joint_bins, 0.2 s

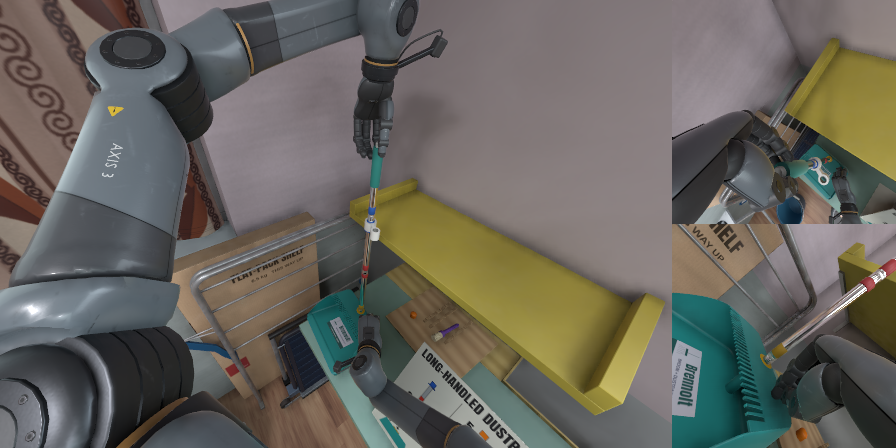R joints 39 -4 -96 35 -44 -45 116, 544 144 920, 53 -1 -85, 77 42 47, 0, tips 13 51 118, 24 48 123, 6 56 127, -13 51 121. L joints 118 62 -100 61 -71 98 -118, 601 200 1513, -32 -28 -91, -66 -62 42, 19, tips 16 -31 123, 25 -65 124, 6 -68 125, -14 -59 121. Torso joints 931. Head 29 38. Camera 121 40 1699, 69 38 -61, 48 -88 0

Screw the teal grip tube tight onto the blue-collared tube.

128 128 128 127 128 129 129 0 126 119 135 128 134 132 128 132 131 128 128 128 119 125 140 120 130 121 48 11 128 128 128 128 128 128 128 128 128 128 128 128 128 128 128
